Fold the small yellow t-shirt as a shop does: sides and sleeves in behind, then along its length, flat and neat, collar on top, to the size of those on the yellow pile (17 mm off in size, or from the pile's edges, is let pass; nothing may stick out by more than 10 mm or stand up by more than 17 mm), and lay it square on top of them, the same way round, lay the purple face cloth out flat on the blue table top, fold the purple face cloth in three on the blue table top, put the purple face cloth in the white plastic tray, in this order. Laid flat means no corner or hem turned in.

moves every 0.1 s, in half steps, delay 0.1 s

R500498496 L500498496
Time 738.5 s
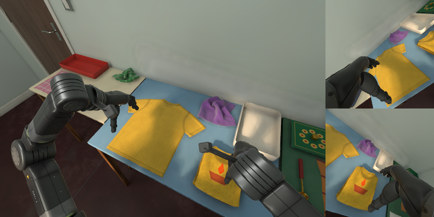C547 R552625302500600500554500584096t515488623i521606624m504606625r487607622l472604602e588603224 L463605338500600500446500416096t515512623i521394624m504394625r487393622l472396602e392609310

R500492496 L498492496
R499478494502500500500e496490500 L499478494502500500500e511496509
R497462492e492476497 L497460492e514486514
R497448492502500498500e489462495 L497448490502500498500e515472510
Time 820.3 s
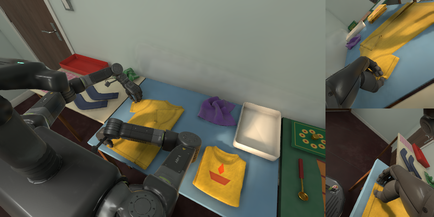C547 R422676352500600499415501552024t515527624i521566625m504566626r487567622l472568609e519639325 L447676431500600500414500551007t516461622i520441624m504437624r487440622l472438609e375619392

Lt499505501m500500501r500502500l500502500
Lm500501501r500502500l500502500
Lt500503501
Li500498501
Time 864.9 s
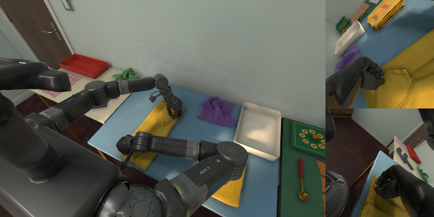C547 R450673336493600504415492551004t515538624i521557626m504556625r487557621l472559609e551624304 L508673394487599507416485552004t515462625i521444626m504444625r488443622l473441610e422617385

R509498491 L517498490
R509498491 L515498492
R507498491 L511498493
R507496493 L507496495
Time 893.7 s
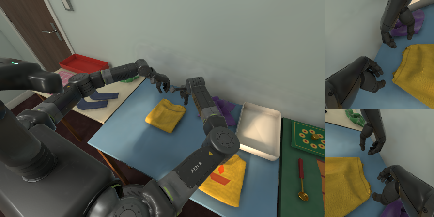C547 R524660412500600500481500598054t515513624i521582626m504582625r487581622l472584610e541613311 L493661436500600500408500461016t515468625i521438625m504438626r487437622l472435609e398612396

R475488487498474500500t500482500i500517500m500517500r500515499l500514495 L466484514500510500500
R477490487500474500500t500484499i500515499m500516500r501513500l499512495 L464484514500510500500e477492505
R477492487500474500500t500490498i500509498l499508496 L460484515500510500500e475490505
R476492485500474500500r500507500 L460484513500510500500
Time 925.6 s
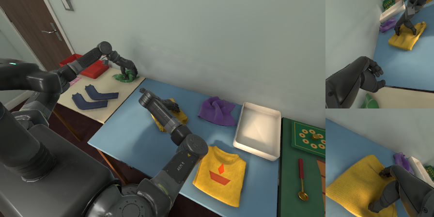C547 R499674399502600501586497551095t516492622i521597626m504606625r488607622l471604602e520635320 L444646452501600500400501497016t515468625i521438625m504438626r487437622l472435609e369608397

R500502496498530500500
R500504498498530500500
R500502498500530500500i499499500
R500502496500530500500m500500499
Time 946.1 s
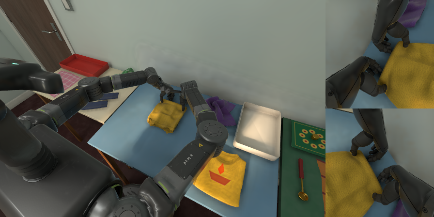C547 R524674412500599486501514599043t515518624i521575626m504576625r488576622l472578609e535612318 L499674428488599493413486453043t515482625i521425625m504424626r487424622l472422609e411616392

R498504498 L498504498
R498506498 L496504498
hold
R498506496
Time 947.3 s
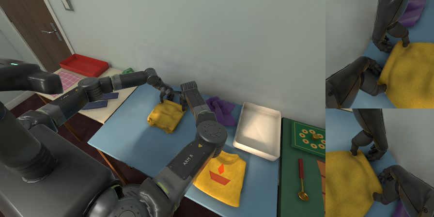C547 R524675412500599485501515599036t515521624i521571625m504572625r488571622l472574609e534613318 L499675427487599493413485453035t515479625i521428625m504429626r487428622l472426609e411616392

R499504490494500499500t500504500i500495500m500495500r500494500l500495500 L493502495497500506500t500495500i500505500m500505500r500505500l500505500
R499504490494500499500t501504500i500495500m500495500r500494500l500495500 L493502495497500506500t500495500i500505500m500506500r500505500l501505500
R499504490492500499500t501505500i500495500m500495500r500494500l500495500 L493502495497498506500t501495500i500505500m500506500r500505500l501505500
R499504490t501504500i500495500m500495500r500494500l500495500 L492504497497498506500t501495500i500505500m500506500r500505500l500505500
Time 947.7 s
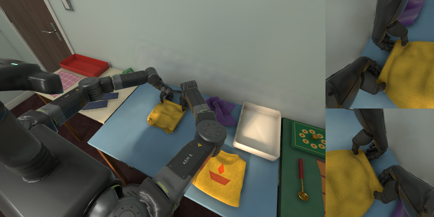C547 R523675411499598481501519598026t515525624i521566625m504565625r488564622l472568609e534612319 L498675426483598491414481453025t514474625i521434625m504435626r487434622l473432609e412616392

R499504490494500499500t500505500i500495500m500495500r500494500l500495500 L490504497497500506500t501494500i500505500m500506500r500505500l500505500
R501504488494500499500t500505500i500495500m500495500r500494500l500494500 L491502495t500494500i500505500m500506500r500505500l500505500
R501504490492500499500t500505500i500494500m500494500r500494500l500494500 L491502495497500506500t500494500i500506500m500506500r500505500l500506500
R499504490492500499500t500505500i500494500m500494500r500494500l501494500 L491502495497500506500t500494499i500506499m500506499r500505500l500506500
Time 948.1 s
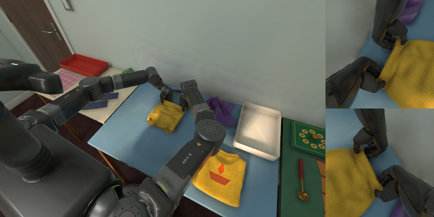C547 R524675409500597478501522597016t515530624i521562626m504560626r488556622l472561609e533612319 L496675426480597489414477453014t515469625i521438626m504441626r487440622l472438609e412615392

R499504490494500501500t500505500i500493500m500494500r500494499l501494500 L493502495497500506500t500493499i500507499m500507499r500505500l500506500
R501504490496500500500t500506500i500492499m500493499r500494499l500494500 Lt500493499i500507499m500507499r500506500l500506500
Rt500507500i500491499m500493499r500494500l500494500 L494504499t500498500r500506500l500506500
Rt500503499m500493499l500494500 L494504499i499504499m500507499r500506500l500506500
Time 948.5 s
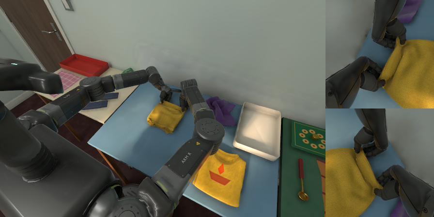C547 R523675409499597475501525597008t515532626i521557627m504554627r488549622l472553610e533612320 L496675425478597488415475454008t515468625i522442626m504446626r487447622l472446610e413615391

R503504494498500500500i500496499m500492499 Lt500495499m500503499r500505500
Rt500511497i499492497m500496497 Lt500486497i499507498m500504498
Rt500520495i499489496m501495497 Lt501478493i499511496m501506496
Rt501527491i499485494m501494495 Lt502473490i499514495m501508496l501501500
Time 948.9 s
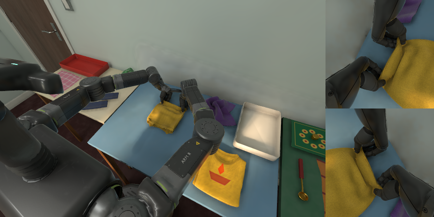C547 R523675408499597475501525597006t516533625i521555626m504553626r488547622l472549609e532612320 L496675425478597488415475454005t516466625i521443626m504447626r487452622l472450610e413615391

Rt502528490i499484494m501492496 Li499514495r500501500
R502506496 Lm500509496
hold
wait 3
R501492494 L494492499
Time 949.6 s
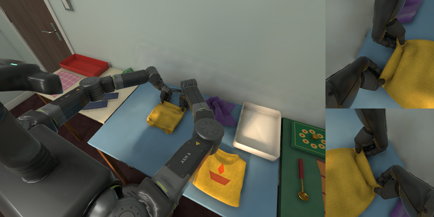C547 R523675408499597475501525597005t517534625i523555627m504553627r488547622l472549609e532612320 L496675425478597488415475454004t516464625i520444626m503447626r487453622l473451610e413615391

R497480492 L493480495500500502500
R497472490 L493470493
R497468490500502498500 L493468491i500514495
R497464488 L493466491
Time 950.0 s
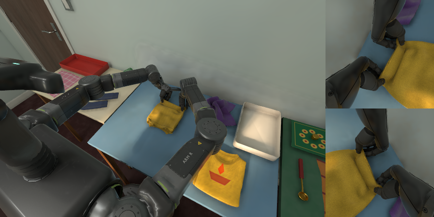C547 R522671407499597474501526597005t517534625i523555627m504553627r488547622l472549609e534610319 L495671424477597487415474454003t516464625i520444626m503447626r487453622l473451610e412613392

R495464487502500498500 L491464493502498498500
R495466489 L491466493t502476491
R495468489502500500500 L491468491502500498500
R497468490502500500500 L491468491
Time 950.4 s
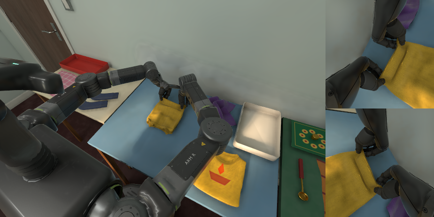C547 R521665406500597476501524597005t517535625i523555627m504553627r488547622l472549609e537607317 L494665422478597488415475453003t516464625i521444626m503447626r487453622l473451610e409610394

R495468487 L491466491500500498500
R495466487502500498500 L491466491500500496500
R495466487504500498500e511480489 L491466491
R495466489 L491466491502500498500
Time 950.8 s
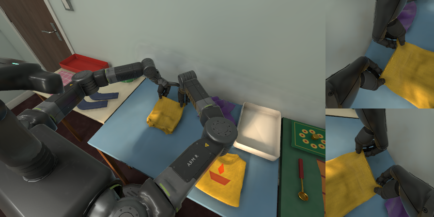C547 R520659404500598478501522598005t517535625i523555627m504553627r488547622l472549609e539603314 L493658421480597489414478453003t516464625i521444626m503447627r487453622l473451610e406608395

R497468490502500500500 L493466491502500498500
R497468490502500500500 L493466493e490480503
R497466490 L493466493500500498500
R495464491504500500500 L493466493502500496500
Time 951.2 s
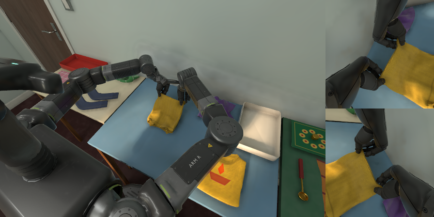C547 R520652402500598480501520598005t517535625i523555627m504553627r488547622l472549609e541600312 L492652419482598490414479453003t516464625i521444626m503447627r487453622l473451610e403604396

R495466491504500500500 L493466493502500496500
R497468490504500500500 L493466493502498496500
R497466490504500500500 L493466493502498496500
R497466492506500501500 L493466493502500496500t502476490
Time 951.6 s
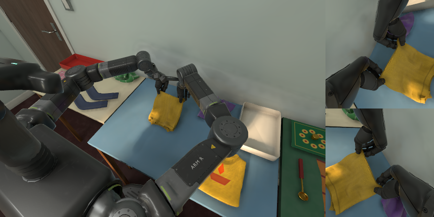C547 R519646401500598482501518598004t517535625i523555627m504553627r488547622l472549609e543598310 L491646418484598492414482452003t516464625i521444626m503447627r487453622l473451610e401602396

R497466492506500499500 L493466493503500494500
R497466492506500499500 L493466493
R495466491 L493466493502500496500
R497466492504500500500 L495466493502500496500m502510495
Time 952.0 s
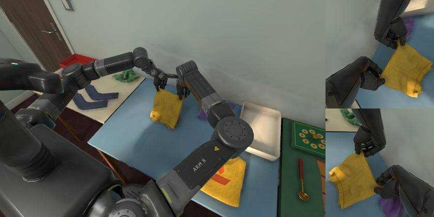C547 R518640400500599486501514599004t517535625i523555627m504554627r488547622l472549609e544595308 L491640417487599493413486452003t516464625i522444626m503447627r487453622l473451610e398600397

R497464492506500501500e505482491 L495466493503500494500
R499464492506500501500 L495466495503500494500
R499466494506500499500 L495464495
R498466496 L494466497502500496500
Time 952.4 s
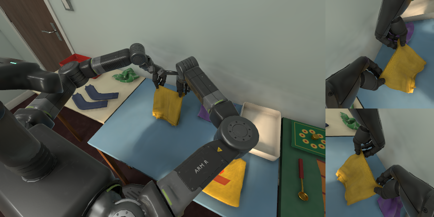C547 R518634399500600490501510599004t517535625i523555627m504554627r488547622l472549609e545592306 L490633416491599495413490452003t516463625i522444626m505447627r487453622l473451610e396598397

R498466496504500500500 L496466498502500496500
R498466498504500500500 L496466498502500496500
R500466498504500500500 L498464498500500496500e498480500
R500464498504500500500 L498466500500500496500
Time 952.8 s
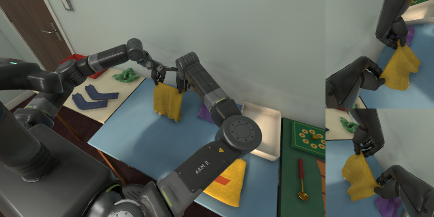C547 R518627399500600493501507600004t517535625i523555627m504554627r488547622l472549609e546590305 L490627415493600496412493452003t516463625i522444626m505447627r487453622l473451610e395595397

R500466498504500500500 L498466500502500496500
R500466498504500498500 L498466500502500496500
R502466498504500498500 L498466500502500496500
R502464500504500500500 L500466502
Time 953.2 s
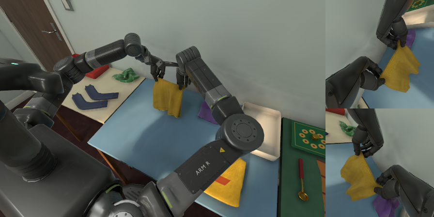C547 R518621399501600496501504600004t517535625i523555627m504554627r488547622l472549609e546588305 L490621416496600498412495452003t516463625i522444626m505447627r487453622l473451610e395592397

R502466500504500500500e496480502 L500464502502500496500
R502466500504500500500 L500466502
R502466500 L500466502502500496500
R502468502504500500500 L502466502
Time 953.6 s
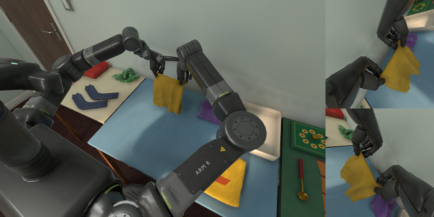C547 R518614400500600498501502600004t517535625i523555627m504554627r488547622l472549609e545584304 L490614417498600499412498452003t516463625i522444626m505447627r487453622l473451610e395589397

R502468502504500498500 L502468504502500496500
R502478500 L500478502
hold
hold
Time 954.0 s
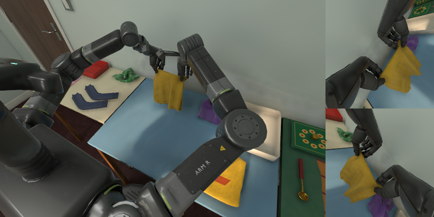C547 R519610400501600500501500600004t517535625i523555627m504554627r488547622l472549609e544583305 L491610417500600500412500452003t516463625i522444626m505447627r487453622l473451610e396587396

hold
hold
hold
hold
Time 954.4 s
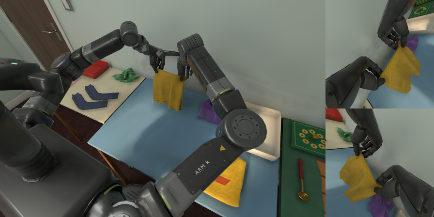C547 R519610400501600500501500600004t517535625i523555627m504554627r488547622l472549609e544583305 L491610417500600500412500452003t516463625i522444626m505447627r487453622l473451610e396587396

hold
hold
hold
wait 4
B499496500
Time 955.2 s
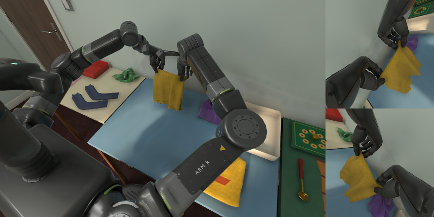C547 R519610400501600500501500600004t517535625i523555627m504554627r488547622l472549609e544583305 L491610417500600500412500452003t516463625i522444626m505447627r487453622l473451610e396587396

B495488501
B491478502
B487468503
B484459504
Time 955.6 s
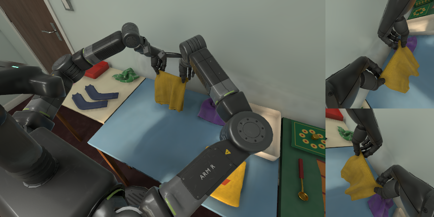C547 R523610394501600499501501600004t517535625i523555627m504554627r488547622l472549609e550583298 L495610411500600500412500452003t516463625i522444626m505447627r487453622l473451610e401587389

B480451505
B478446505
B476441506
B476438506
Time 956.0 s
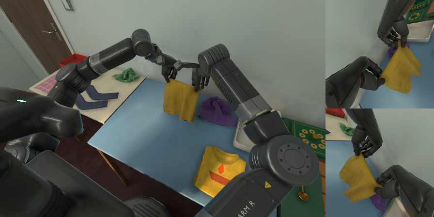C547 R536610376501600500499500600004t517535625i523555627m504554627r488547622l472549609e564583281 L508610392500600500413500450003t516463625i522444626m505447627r487453622l473451610e414587369

B474436506
B474437506
B476439506
B477441505
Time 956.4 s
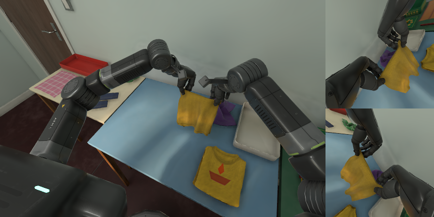C547 R552610354501600500497500600004t517535625i523555627m504554627r488547622l472549609e582583260 L524610370499600500414500449003t516463625i522444626m505447627r487453622l473451610e430588346

B479447505
B482455504
B485463504
B488471503
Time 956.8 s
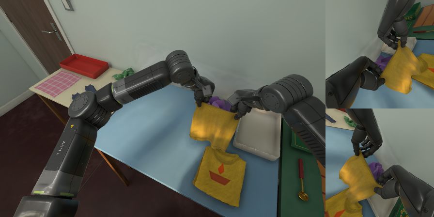C547 R565610339500600500496500600004t517535625i523555627m504554627r488547622l472549609e595583246 L537610354499600500415499448003t516463625i522444626m505447627r487453622l473451610e442588329

B492481502
B496491501
hold
hold
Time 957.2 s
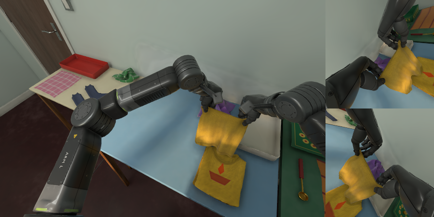C547 R568610335500600500496500600004t517535625i523555627m504554627r488547622l472549609e598583242 L539610351499600500415500447003t516463625i522444626m505447627r487453622l473451610e445588325

hold
hold
hold
hold
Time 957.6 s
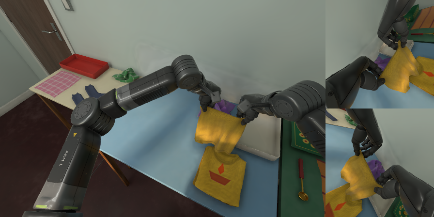C547 R567610335501600500496500600004t517535625i523555627m504554627r488547622l472549609e598583241 L539610351500600500415500447003t516463625i522444626m505447627r487453622l473451610e445587325

hold
hold
L498498498
R498498498
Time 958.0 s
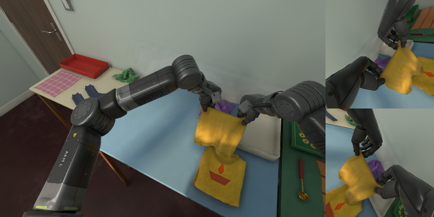C547 R567610336501600500496500600004t517535625i523555627m504554627r488547622l472549609e598583241 L539610351500600500415500447003t516463625i522444626m505447627r487453622l473451610e445587325

hold
hold
hold
hold
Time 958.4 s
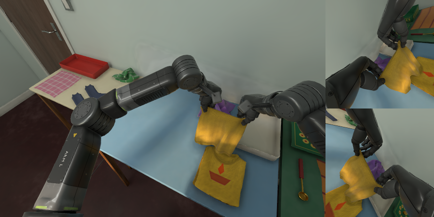C547 R567610335501600500496500600004t517535625i523555627m504554627r488547622l472549609e598583242 L539610351499600500415500447003t516463625i522444626m505447627r487453622l473451610e445587325

hold
hold
hold
hold
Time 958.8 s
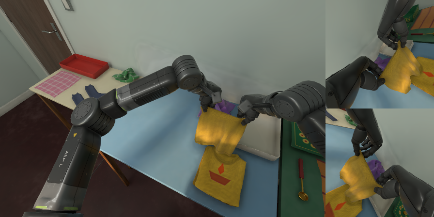C547 R567611335501600500496500600004t517535625i523555627m504554627r488547622l472549609e598583242 L539610351500600500415500447003t516463625i522444626m505447627r487453622l473451610e445587325

hold
hold
hold
hold
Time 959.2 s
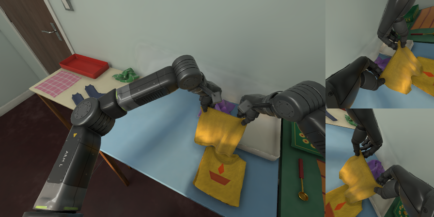C547 R567611335501600500496500600004t517535625i523555627m504554627r488547622l472549609e598583242 L539610351500600500415500447003t516463625i522444626m505447627r487453622l473451610e445587325

hold
hold
hold
hold
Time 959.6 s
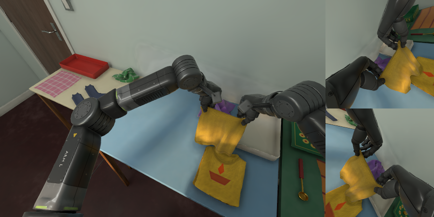C547 R567610335501600500496500600004t517535625i523555627m504554627r488547622l472549609e598583242 L539610351500600500415500447003t516463625i522444626m505447627r487453622l473451610e445587325

hold
hold
hold
R504498496504500498500 L504498496504500496500
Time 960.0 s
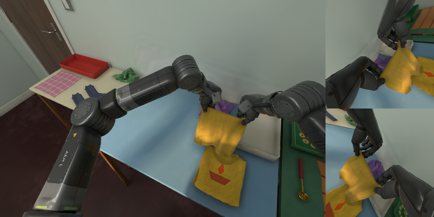C547 R567610335501600500496500600004t517535625i523555627m504554627r488547622l472549609e598583242 L539610351500600500415500447003t516463625i522444626m505447627r487453622l473451610e445587325

R511498493509500495500 L511498495509500495500
R515500492511500493500 L515500492511500493500
R515500492513500493500 L515500492513500493500
R515500494513500493500 L515500492513500493500m500510495
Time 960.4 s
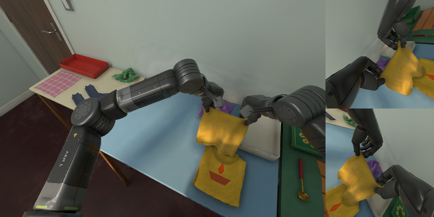C547 R570611335504600507496494600004t517535625i523555627m504554627r488547622l472549609e601584238 L542611350503600507415507447003t516463625i522444626m505447627r487453622l473451610e445588325

R515498494513500495500 L515500494511500493500
R515498494511498495500 L515500494511500493500
R515500494511498493500 L515500494511500495500
R515500494511500493500 L515500494513500495500
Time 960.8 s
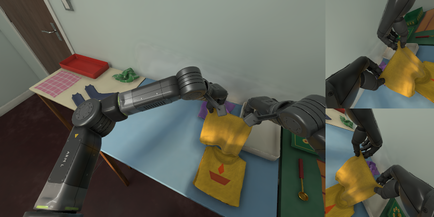C547 R573611334508599515494486599004t517535625i523555627m504554627r488547622l472549609e604586234 L545611349507599515416514448003t516463625i522444626m504446627r487453622l473451610e445589325

R515500494511500493500 L513500493513500493500
R515500494513500495500 L513500493511500493500
R515500496513500495500 L513500493511500493500
R513500495513500493500 L515500494511500493500
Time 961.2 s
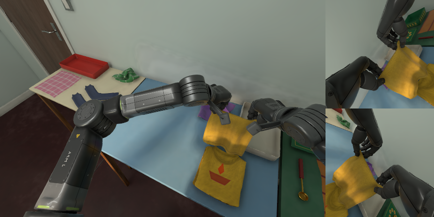C547 R577612334512597523494478597004t517535625i523555627m504554627r488547622l472549609e607588230 L549611349511597522416521450003t516463625i522444626m504446627r487453622l473451610e446590325

R515498494511500493500 L515500494513500493500
R515500494511500493500 L515500494511500493500
R515500494511500493500 L515500492511500493500
R513500493511500493500 L513500493511500493500
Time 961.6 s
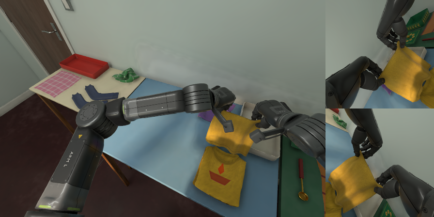C547 R580612333516594530493471595004t517536625i523555627m504554627r488547622l472549609e609590227 L552612348516594530417529452003t516463624i522444627m504446627r487453622l473451610e447591325

R513500493513500495500 L513500493513500493500
R513500495513500495500 L513500493513500493500e508500499
R513500495511500495500 L513500493511500493500
R508498497507500495500 L508498497
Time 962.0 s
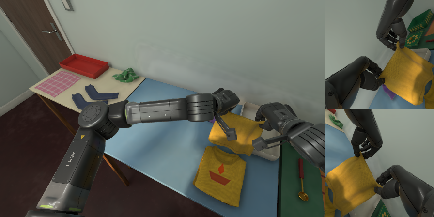C547 R583612333519591537492464593004t517536625i523555627m504554627r488547622l472549609e611592223 L556612347519591538419536454003t516463624i522443627m504446627r487453622l473451610e448592325

L502498498502500498500
hold
hold
L496498498
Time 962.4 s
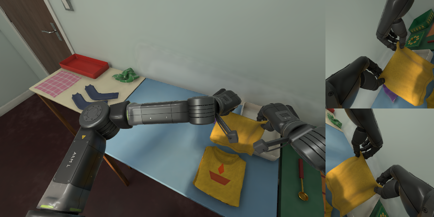C547 R584612333520590538491463592004t517536625i523555627m504554627r488547622l472549609e611592223 L556612347520590538419537455003t516463624i522443627m504446627r487453622l473451610e449592325

hold
hold
R496496498
hold
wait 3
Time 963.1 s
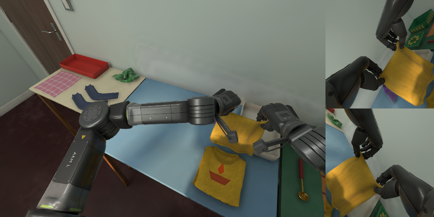C547 R584612333520590538491463592004t517536625i523555627m504554627r488547622l472549609e611592223 L556612347520590538419537455003t516463624i522443627m504446627r487453622l473451610e449592325

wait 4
R500504504 L500504504
R503512506 L501510506
R503518508e500504502 L503516508
R503516508 L503516508
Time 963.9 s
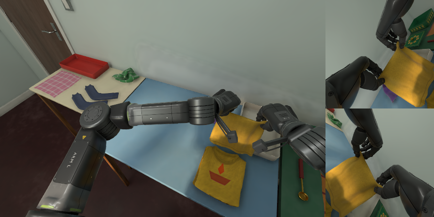C547 R584614334520590538491463592004t517536625i523555627m504554627r488547622l472549609e611593223 L557614348520590538419537455003t516463624i522443627m504446627r487453622l473451610e449593325

R501514508502498500500 L501516506
R501516506 L502516504
R502518502 L500516504
R500518502 L500518502
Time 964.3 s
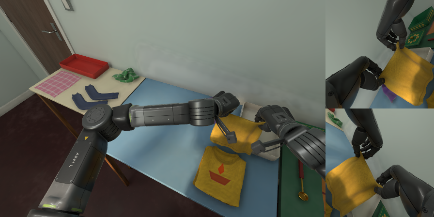C547 R585618336520590539491462592004t517536625i523555627m504554627r488547622l472549609e611594223 L558618350520590538419537455003t516463624i522443627m504446627r487453622l473451610e450596325

R500518500 L498518502
R498518502 L498518502
R498518500 L498518502
R498518502 L498518500
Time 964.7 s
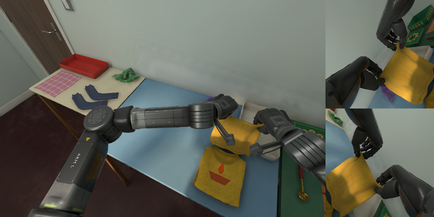C547 R585622336520590539491462592004t517536625i523555627m504554627r488547622l472549609e611597224 L558622350520590538419537455003t516463624i522443627m504446627r487453622l473451610e449598325

R498518500 L498518500
R498518500 L500518500
R498518498 L498520500
R500518500 L498518500e500506500
